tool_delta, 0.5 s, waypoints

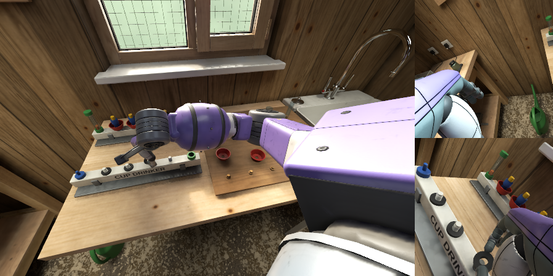R -199 402 307, 0 100 0, -69 0 72, 13, tips 17 27 107, 17 65 108, 6 45 63, -10 43 55. L -476 134 -107, 0 100 0, 69 0 -72, 96, tips 15 12 123, 21 -106 124, 4 -106 125, -13 -107 122. Base. Head -44 44. Camera 474, 0 70 72, 100 0 0

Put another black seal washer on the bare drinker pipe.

R500501507500500500487t500505497i501492496m500500500r500499500 L500500500 B500500500
